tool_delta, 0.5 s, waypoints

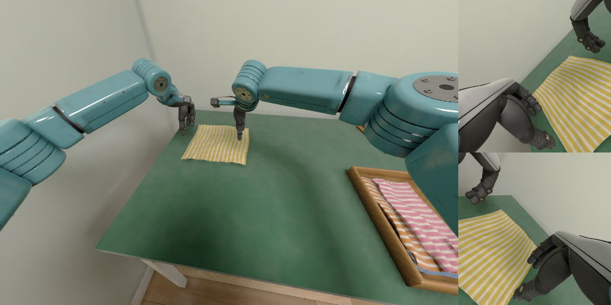R 39 310 476, 0 100 0, 5 0 100, 45, tips 15 -2 125, 21 58 125, 4 58 125. L -151 309 502, 0 100 0, -22 0 -98, 46, tips 15 3 124, 21 -58 126, 4 -59 125. Base. Head 0 42. Camera 1197, 0 67 74, 100 0 0

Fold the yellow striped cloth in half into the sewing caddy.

R489548565498500502501t500500500i500500501m500500500 L505449566503500499501t500500500i500500500m500500500 B500500500
